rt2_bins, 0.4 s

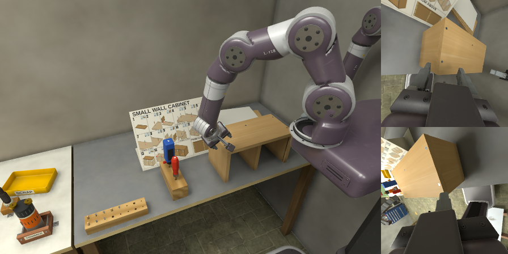R 385 -133 1037, 19 54 -82, -12 -82 -56, 0. L 384 284 1046, 41 -54 -74, -2 -81 58, 66. Base. Camera -299 679 1659, 77 -29 -57, -36 -93 -2

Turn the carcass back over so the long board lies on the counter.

0 130 129 128 128 128 129 255 128 129 127 128 129 130 182 128 128 128
